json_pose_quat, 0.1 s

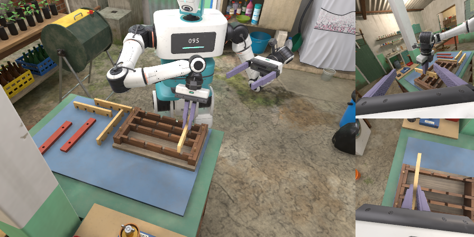R 451 -76 1004, 33 -16 -93, -43 -90 1, 11. L 389 148 1172, 42 -90 -14, -90 -39 -19, 128. Base. Camera 1139 -240 1701, -72 13 -68, 16 99 2
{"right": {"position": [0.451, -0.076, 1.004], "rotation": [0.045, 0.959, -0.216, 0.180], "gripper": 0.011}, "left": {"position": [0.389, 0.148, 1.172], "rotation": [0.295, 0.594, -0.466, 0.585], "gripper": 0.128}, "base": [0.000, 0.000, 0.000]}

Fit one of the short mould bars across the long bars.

{"right": {"position": [0.439, -0.064, 0.984], "rotation": [0.044, 0.954, -0.237, 0.175], "gripper": 0.000}}
